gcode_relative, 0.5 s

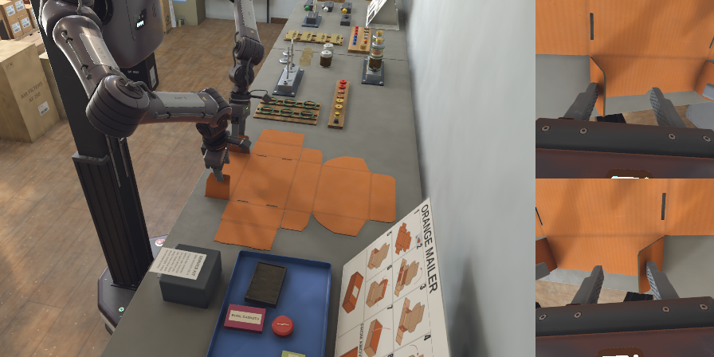R 353 -81 82, 0 30 -95, 1 -95 -30, 57. L 351 91 82, 0 -30 -95, 1 -95 30, 70. Base. Camera 703 -1047 851, -17 77 -62, 97 22 1

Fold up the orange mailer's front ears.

T1 G91 G1 X-0.5 Y26.4 Z-40.7 A4.0 B0.0 C0.0 S39.6
T2 G91 G1 X0.2 Y-25.9 Z-40.6 A-4.2 B0.0 C0.0 S40.2
